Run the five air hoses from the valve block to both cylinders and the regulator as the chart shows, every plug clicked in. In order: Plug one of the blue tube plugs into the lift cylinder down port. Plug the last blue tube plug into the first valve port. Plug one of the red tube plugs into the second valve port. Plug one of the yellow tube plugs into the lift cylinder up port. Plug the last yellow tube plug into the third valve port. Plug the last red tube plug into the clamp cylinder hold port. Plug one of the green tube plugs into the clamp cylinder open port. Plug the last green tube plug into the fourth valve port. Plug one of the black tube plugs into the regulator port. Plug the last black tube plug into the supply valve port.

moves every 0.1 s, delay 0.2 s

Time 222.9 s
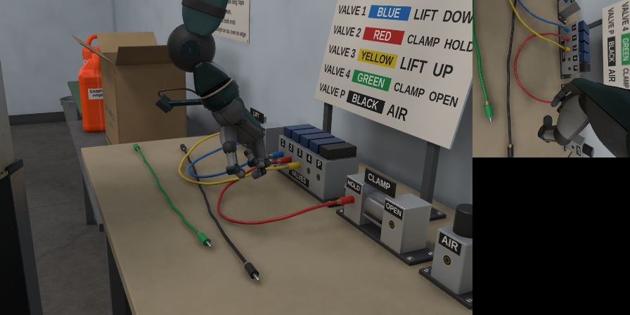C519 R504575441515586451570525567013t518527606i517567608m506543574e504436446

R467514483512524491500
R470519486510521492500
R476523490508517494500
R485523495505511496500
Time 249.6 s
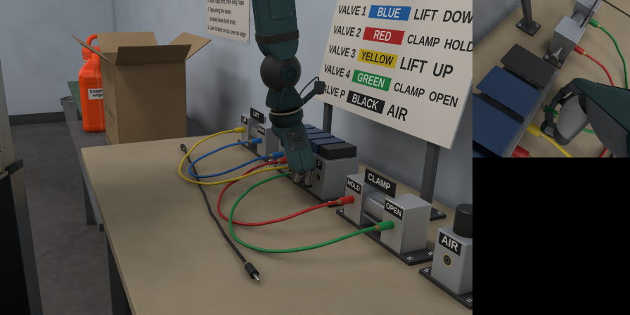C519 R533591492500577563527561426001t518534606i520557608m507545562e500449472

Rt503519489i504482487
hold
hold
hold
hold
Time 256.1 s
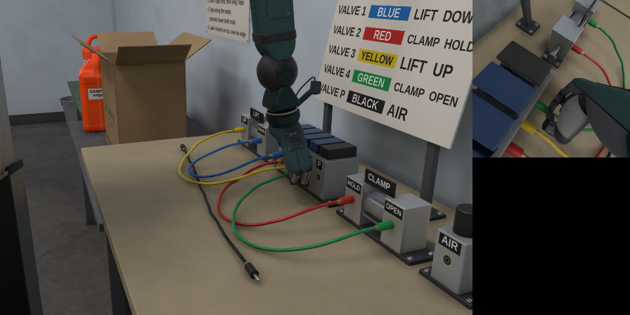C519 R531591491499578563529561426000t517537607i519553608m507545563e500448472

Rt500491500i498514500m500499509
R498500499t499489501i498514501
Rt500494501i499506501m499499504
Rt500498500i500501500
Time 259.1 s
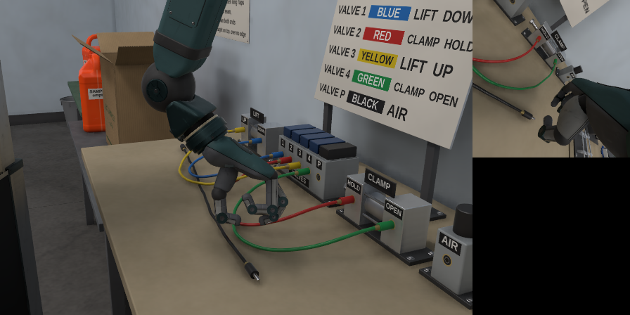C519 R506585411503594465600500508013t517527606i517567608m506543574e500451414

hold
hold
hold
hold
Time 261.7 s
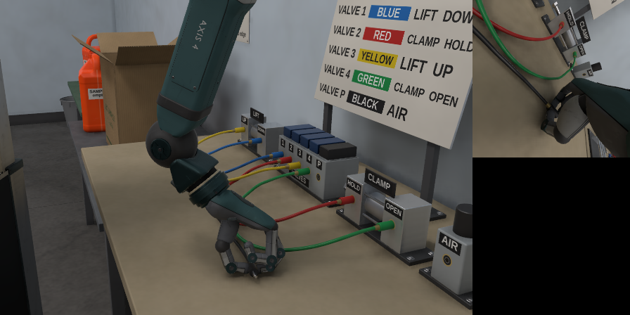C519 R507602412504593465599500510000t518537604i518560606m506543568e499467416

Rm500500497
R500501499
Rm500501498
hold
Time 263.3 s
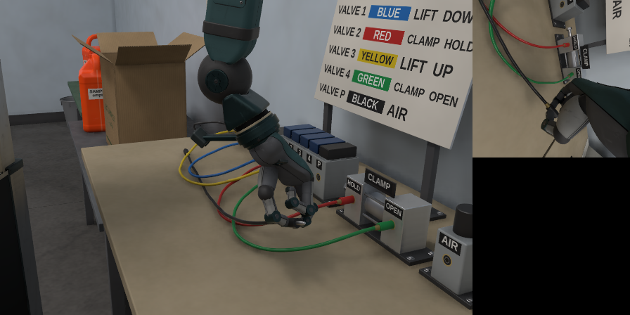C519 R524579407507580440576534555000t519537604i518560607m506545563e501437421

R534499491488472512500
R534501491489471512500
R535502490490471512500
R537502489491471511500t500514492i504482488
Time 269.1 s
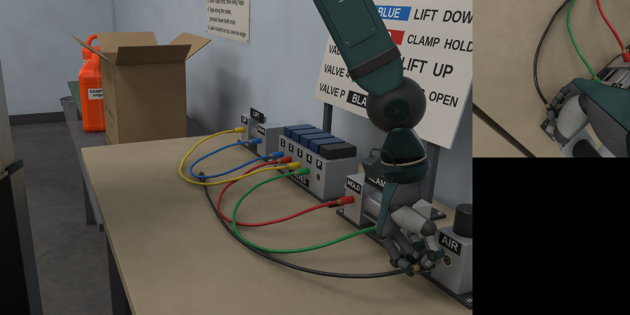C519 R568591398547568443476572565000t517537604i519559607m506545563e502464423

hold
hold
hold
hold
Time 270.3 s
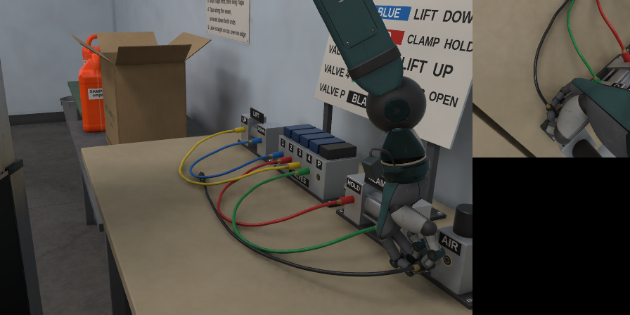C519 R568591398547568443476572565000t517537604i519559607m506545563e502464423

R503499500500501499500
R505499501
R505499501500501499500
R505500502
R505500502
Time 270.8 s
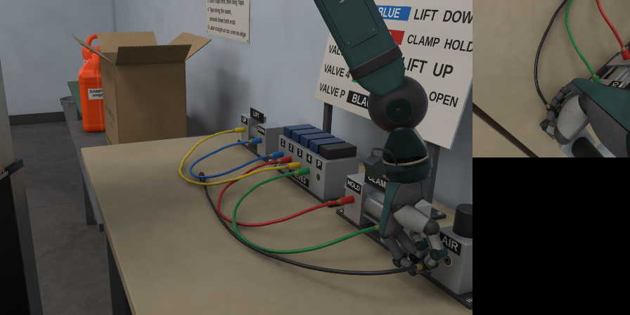C519 R569591398547567443477572566000t517537604i519559607m506545563e502464424

R504500502
R504500501
R503500501t502513494i504482485
R502500501500500500500
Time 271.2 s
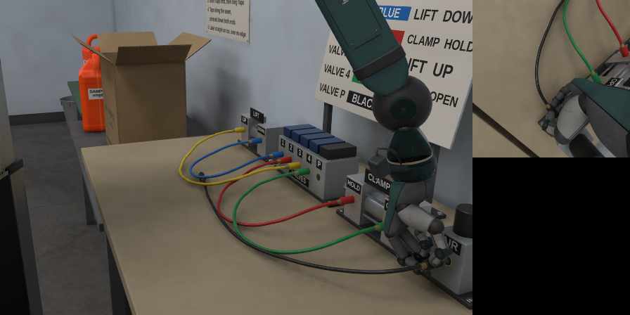C519 R571591399547567443478572566000t517537604i519559607m506545563e502466424

hold
hold
hold
hold
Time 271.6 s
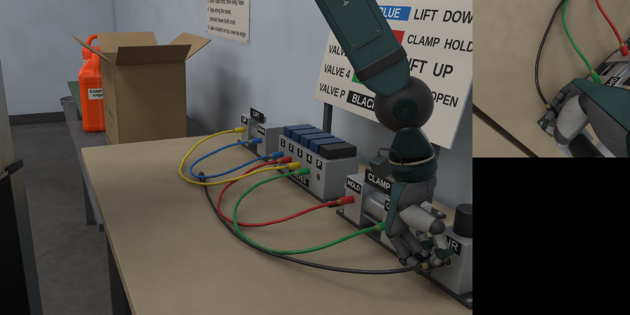C519 R571591399547567443477572566000t518537604i518559606m506545563e502466424

hold
R502499500
R504499501
R505499501
R507498501500499500500
R509497501
hold
Rt500510497i503486490
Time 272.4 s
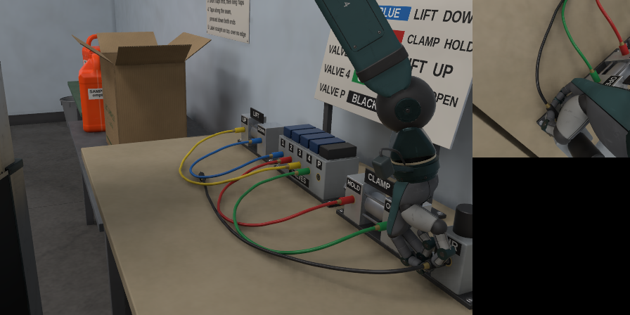C519 R573591399547568443477571566000t518537604i519559606m506545563e502468425

R502499500t500503499i501494497
R500499499t500499500i500501500
R499499499t500497501i499503500
Rt500497501
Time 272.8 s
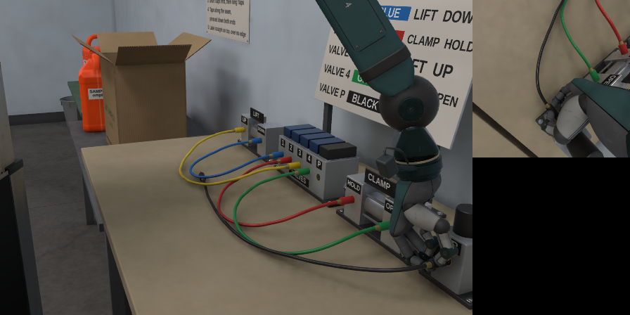C519 R573591400548567444477572566001t518536605i519559607m506545563e502467425

R497500499
R494500498500499500500t500499499
R493500498499498500500
R493500499
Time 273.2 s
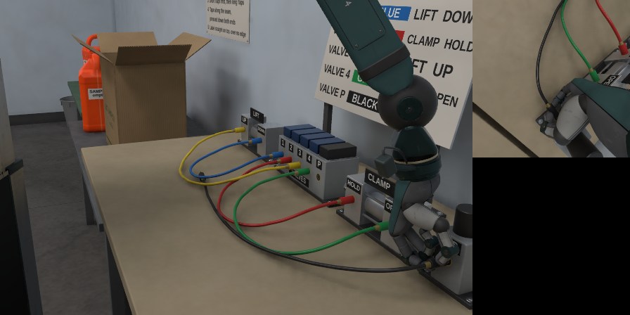C519 R572591399548567443477572566006t518533606i518563607m506545563e502466424

R492500499500498500500
R493500499
R496500499500499500500t500499501m500499504
Rt500498502i500501501m500498507
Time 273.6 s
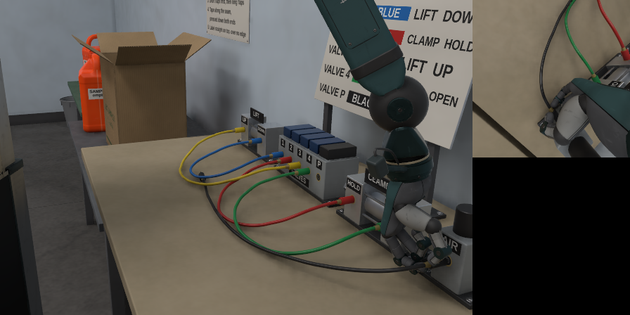C519 R569591399549567444475572564006t518533604i518563607m506545563e502463424

Rt500498502m500498508
Rt499504501i500496501m500500508
hold
Rt500504500i501495500
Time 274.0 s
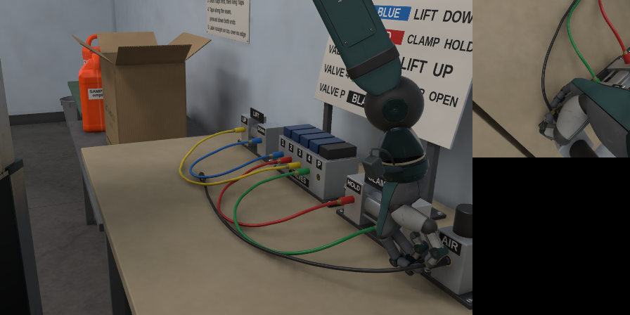C519 R568591398550567444475573564007t518531606i518563607m506543571e502463424

Rt500502500i500495500
Ri500495500
Rt500501500i500499500
Rt501501499i501496498m500500499
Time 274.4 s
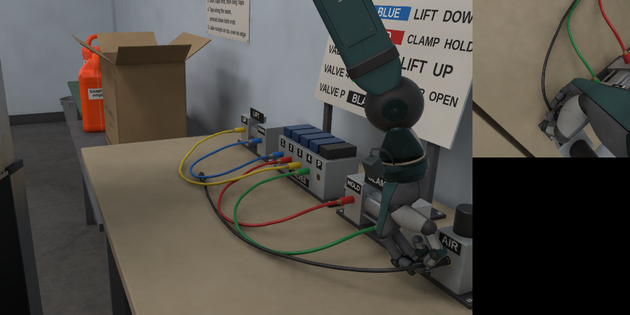C519 R568591399549567444475572564000t517536606i518557608m507544574e502463424

Rt502510494i503488493m500500497
Rt502517489i504482488
Rt502519488i504481487m500500497
Rm500500497
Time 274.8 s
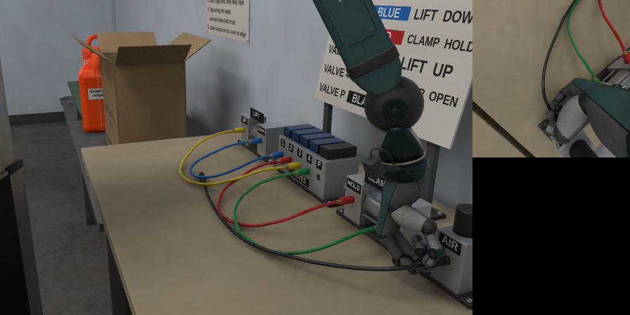C519 R568591399550567444475572564000t518537605i519554607m507544572e502463424

Rm500500497
Rm500500497
Rm500500497
Rt503519488m500500497
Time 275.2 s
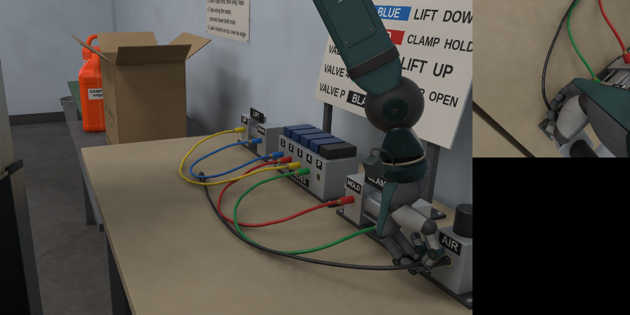C519 R568591398549567444475572564000t518538605i519554607m507544568e502463424

R502499500
R504499501m500500497
R507499501500499500500
R509498500
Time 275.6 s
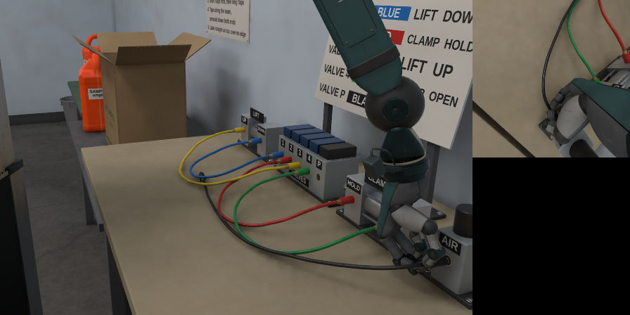C519 R569591399549567444475572564000t518538605i519554607m507544565e502464424

R512497500m500501499
R513496500
R514496501
R515495501
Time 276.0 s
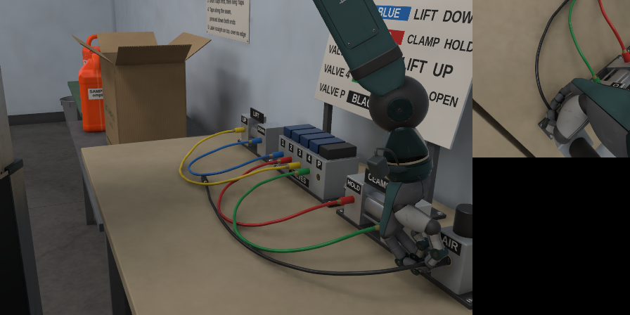C519 R570591398549567445474572564000t518538605i519554607m507544563e502465424

R514495501
R511496500
R506497500
R500499500
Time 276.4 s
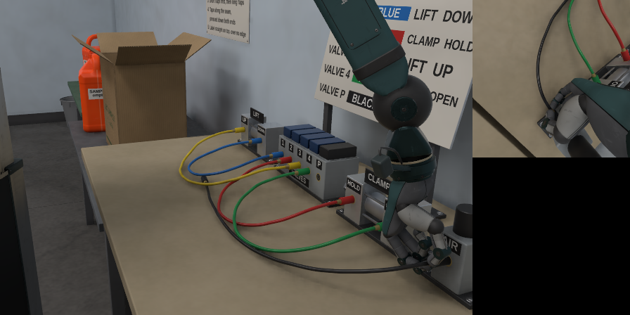C519 R571591399549567445474572564000t519538604i520554607m507545563e502466424

R497500500
R495500499500501500500
R496500498
hold
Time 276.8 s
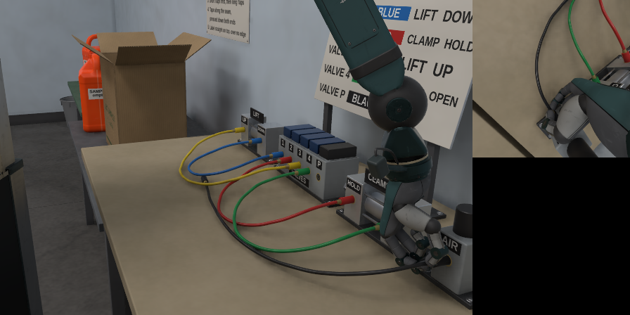C519 R570591399550566445474573564000t518538605i519554607m507545563e502464424

R497500499
hold
R500500500500500500500 B500500500
hold
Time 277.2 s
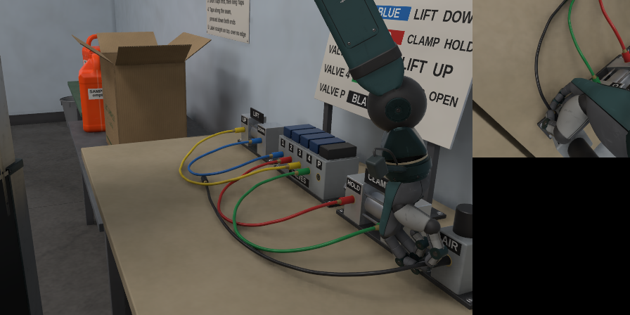C519 R570591399550566444475573564000t518538605i519554607m507545563e502464424

R499499500
hold
R500500500
hold
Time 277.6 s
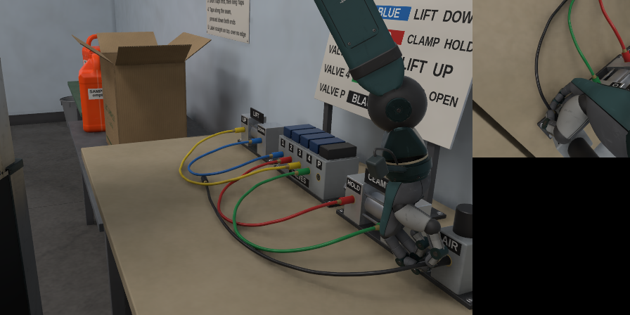C519 R570591399550566444475573564000t518538605i519554607m507545563e502464424

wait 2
Ri504481487
R498500499t502516490i503484489m500500501
R497500499t501506497i501495496m500499505
R497500499t500495501i499507500m500499509
R496501499t500491502i499511500m499501508
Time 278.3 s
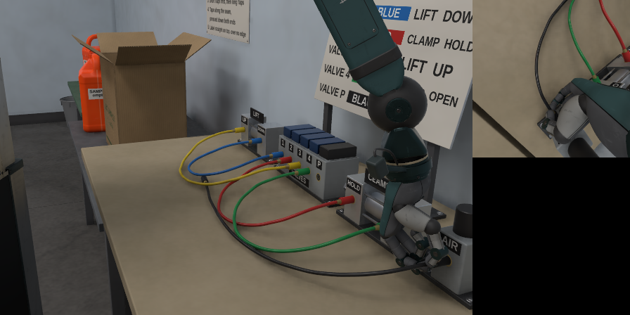C519 R570591399550566444475573564000t518538605i519554607m507545564e502464424

R495505499500501501500t500489503i498511500m499501504
R495509499t500495501i499504501m500500502
R495512498t500500499
R496510498t500506499i501495500m500499502
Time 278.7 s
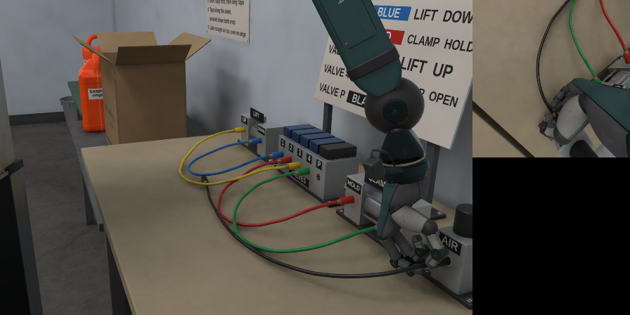C519 R568592398549567444475572564011t518529608i518565607m506545572e502465423

R497506499i501495500
Rt500504500i501495500
Ri500495500
Ri500495500
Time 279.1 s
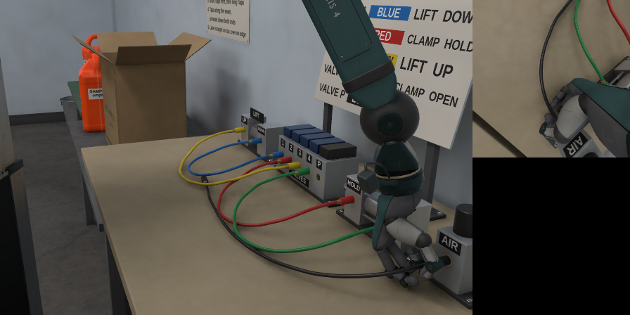C519 R567596398549567444475572564004t518533607i518561608m506543574e501467423

Rt500501500i500495500
Rt500502500i501495500
Rt500503500i501495500
Rt500504500
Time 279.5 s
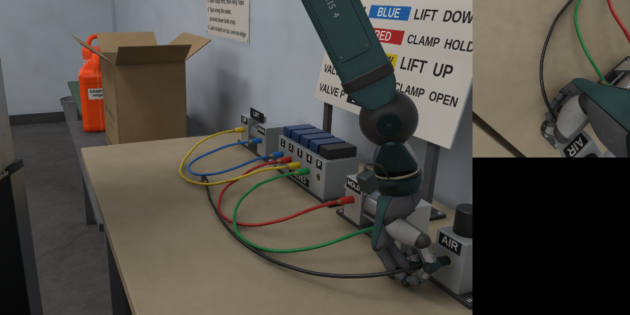C519 R567596398549567444475572564000t518535607i519555608m506543574e501467423

Ri501495499
Rt500504499i501495498
Rt500505499i500496498
hold
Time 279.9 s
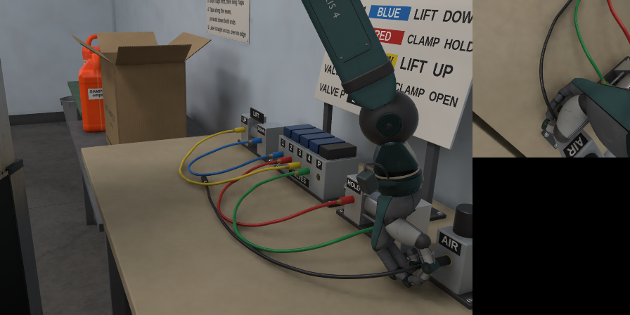C519 R567596398549567444475572564000t518538607i520550608m506543574e501467423

Rt500505499
R499500499t500506499
R493497497500501500500
R485494494500502500500t501506498
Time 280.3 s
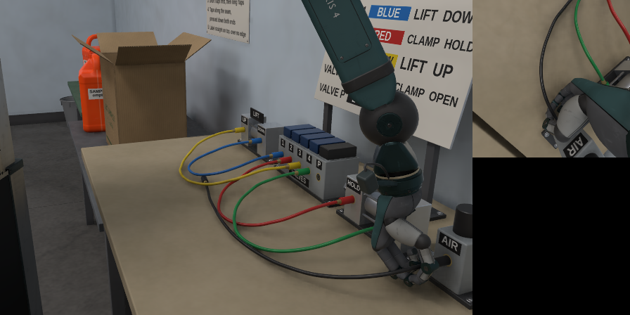C519 R567596398549567444475572564000t517539608i519550608m506543574e501467423

R475490491500504499500t501507498
R467487488501507499500t501504497m500500499
R461480487501511498500t501505497i501496497m500500497
R456475487502515497500i501495497
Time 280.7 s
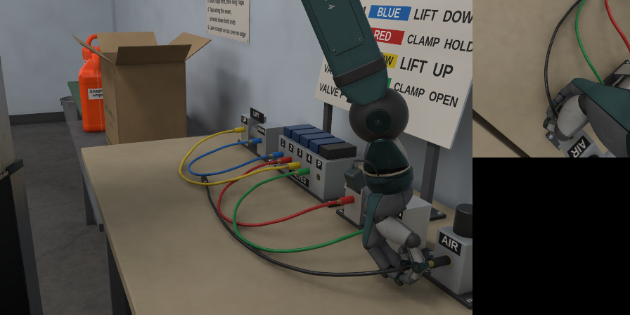C519 R559593395547566442478573565000t517541608i519551609m506543574e502458420

R455470489503518496500t501505497m500500497
R455468490503520496500m500500497
R457467492504521495500m500500497
R457466494504522495500i501495497m500500497
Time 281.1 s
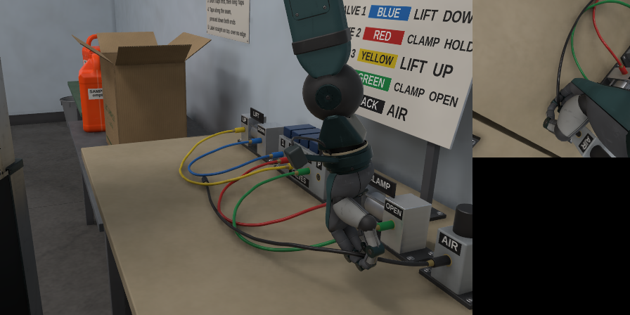C519 R542582390537566435497571570000t517541608i519551609m506544571e499440414

R457466498504522494500m500500497
R456467503505522494500
R456470512505522493500m500500498
R458474521506520492500
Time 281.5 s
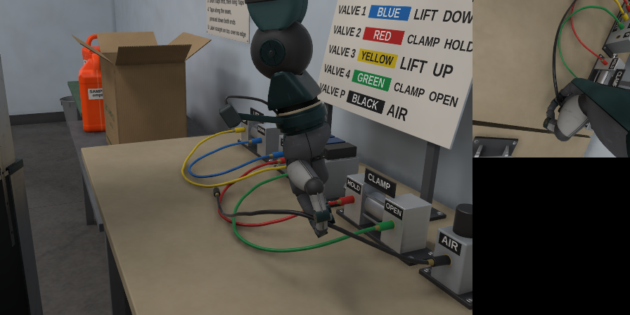C519 R524568388521567429525566571000t517541607i519552609m506544568e493424411

R463480532506518492500
R469485540507515492500
R476492545508513491500
R482497547508511491500
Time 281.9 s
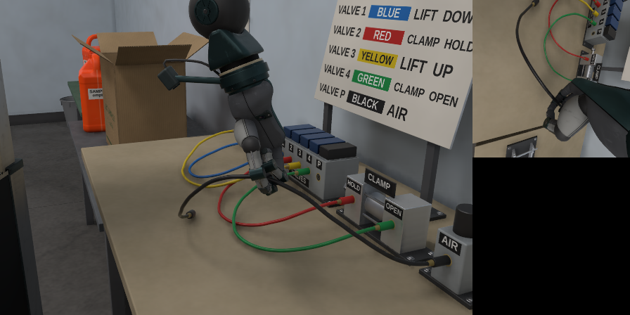C519 R507559398509572431551556565000t517541607i519551609m507544566e491414415

R485501550509509491500
R486504552510507492500
R486507554511506492500
R486509555512504493500
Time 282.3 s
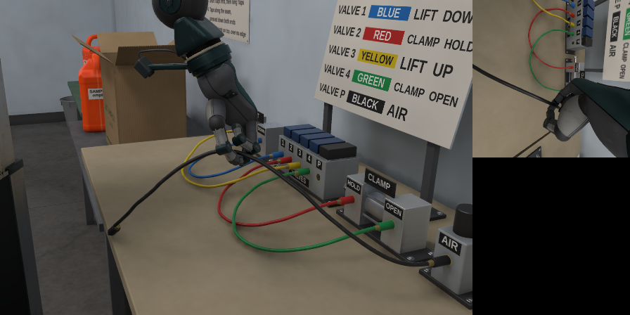C519 R500558418509579439567541562000t517541607i519551609m507544566e496417428

R485511556512502494500
R483514557513500494500
R481517558513498495500
R480519558513496496500
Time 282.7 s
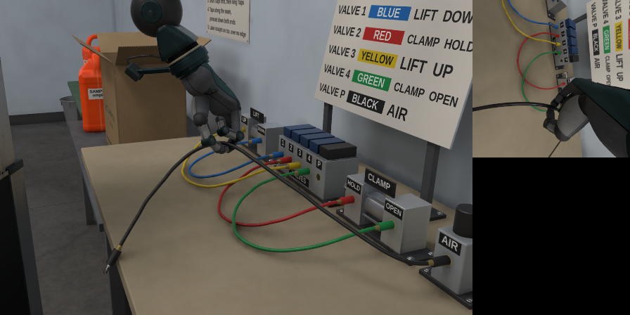C519 R494562440514587452573524564000t517541607i519551609m507544566e502427447

R478521556513494498500
R476524554512492499500
R474529551511491500500
R474533546511491500500
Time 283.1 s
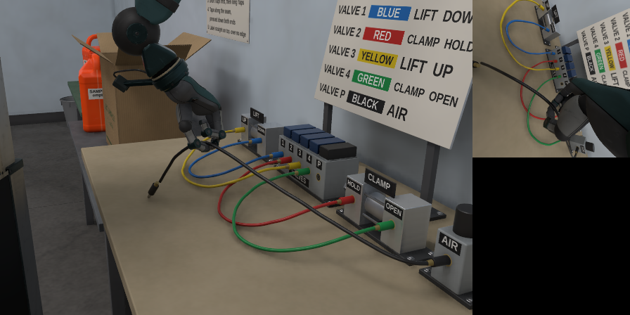C519 R486570462520593469570508570000t517541607i519551609m507544566e500443472

R475539537509492501500
R478543526506493501500
R482541516503494501500
R486535508502495500500
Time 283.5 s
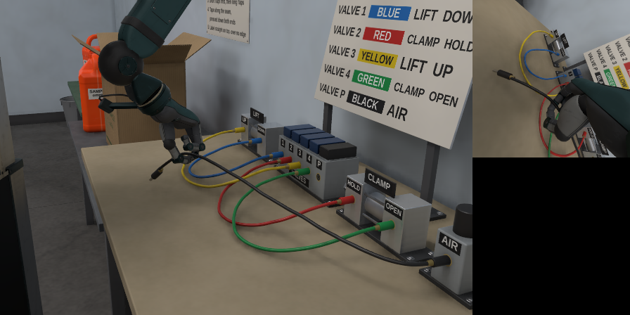C519 R476585480522596484562499579000t517541607i519551609m507544566e491462490

R490527504501497500500
R494519501
R497510500
hold
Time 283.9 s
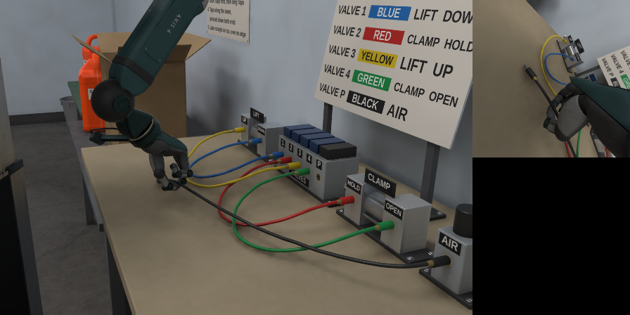C519 R471598483522597487557498582000t517541607i519551608m507544566e486474493

hold
hold
hold
Rt501504498i501497498
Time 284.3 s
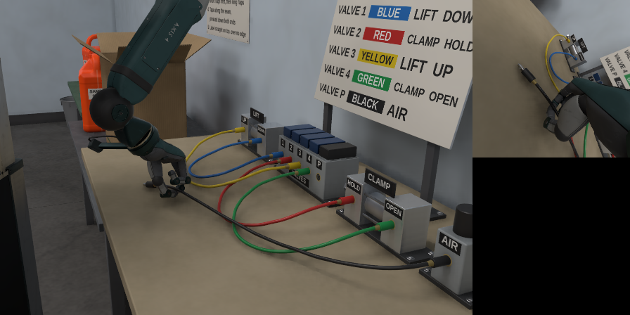C519 R471600483522597487557498582000t517541607i519551608m507544566e486475493

Rt501498499i500503499m500500502
Rt501490500i499511499m500499505
Rt501487501i498514500m500500506
Rt500488501i498514500m500501504
Ri499510500m500500504
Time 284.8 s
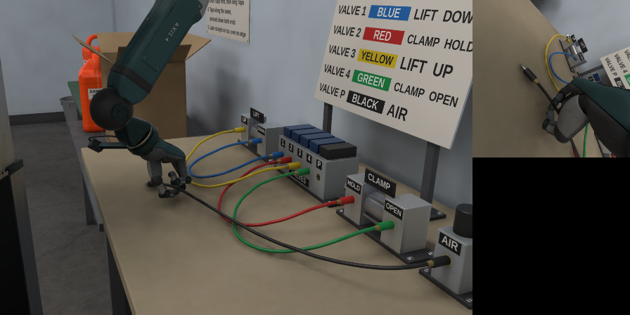C519 R471600483522597487557498582004t518533607i518560608m507543571e486475493

Rt500498499i499506499
hold
Rt500500499i499501499
Ri500499500
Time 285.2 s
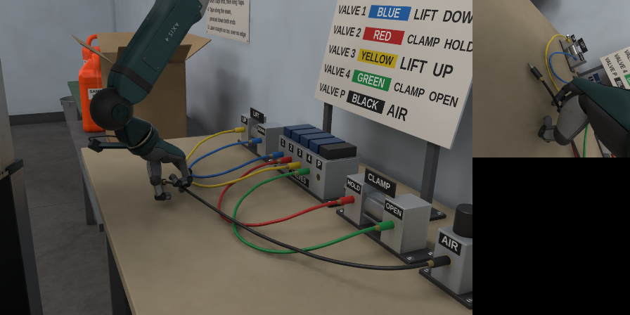C519 R471600483522597487557498582015t517527607i517570607m507543575e486475493

Ri500498500
Ri500497500m499500500
R499497500i500497500
R498489501
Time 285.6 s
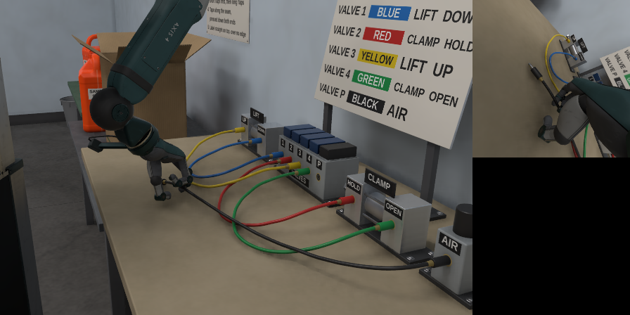C519 R471600483522597487557498582014t517527607i517569607m506543575e486475493

R497482502502502502500i500498500
R497480502505509506500i500498500
R496482502509515509500m501500500
R494484504512520512500
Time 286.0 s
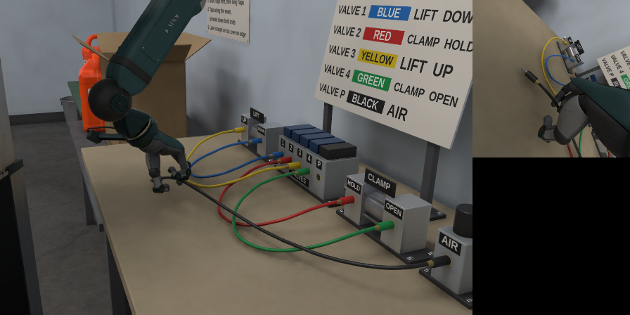C519 R470594483518598490561497579013t517527607i517567608m506543574e486470495

R492489506512520513500m501501500
R490497508511517512500
R489504509509512510500
R489508510505505506500m499500500
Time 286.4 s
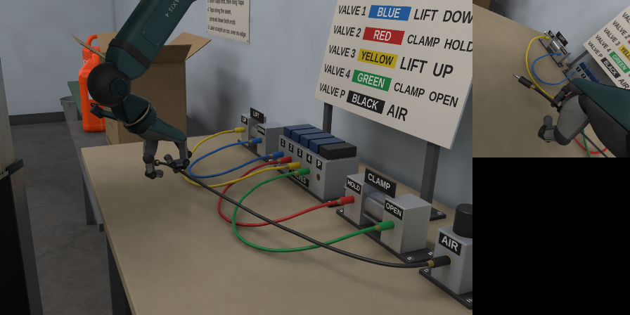C519 R466589486500600503580498560013t517527606i517566608m507544574e486466496

R492507509502500503500
R496504505
hold
hold
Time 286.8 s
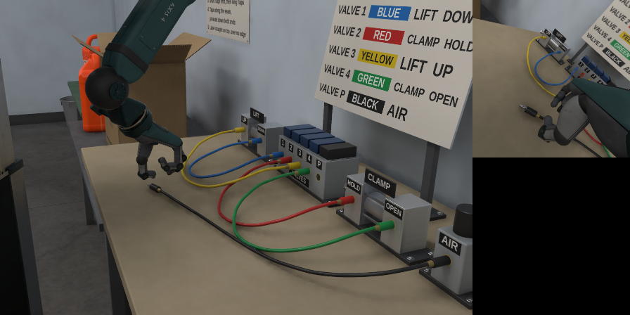C519 R463592490494599508583500556013t517527606i517566608m506544574e482468500

hold
hold
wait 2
R497504504500498500500
R494508507500496500500
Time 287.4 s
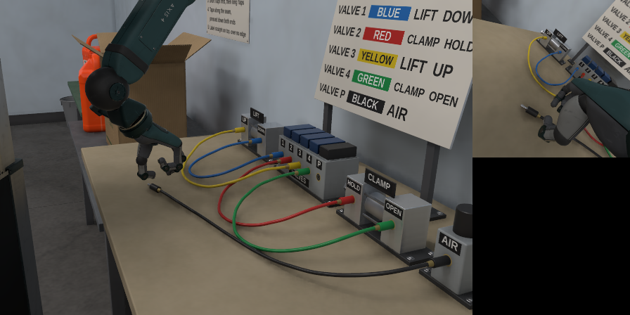C519 R463592490494599508582500557013t517527606i517566608m506544574e482468500

R492511509500494500500
R493511510500494500500
R494510508500495500500
R495509506
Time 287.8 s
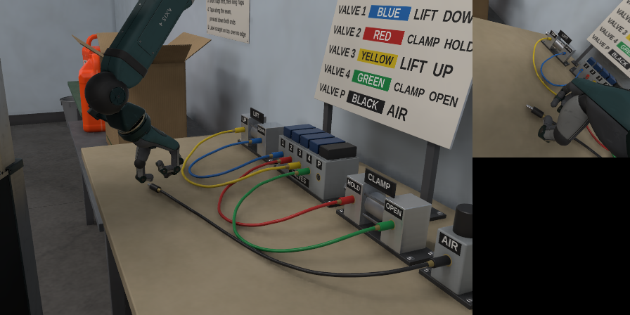C519 R460596492494599508579500561013t517527606i517566608m506544574e478471504

R497510503
R499511501
R500510500500500500500
R500507500t500505500i500495500
